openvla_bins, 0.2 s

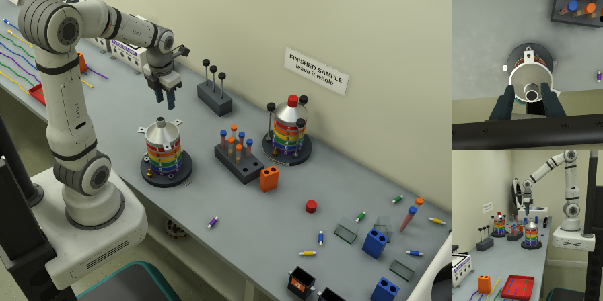R -184 -149 1426, 0 68 73, 75 48 -45, 39. Base. Camera 1203, 0 -69 -72

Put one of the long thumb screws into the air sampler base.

137 121 143 128 128 128 92 128 128 128
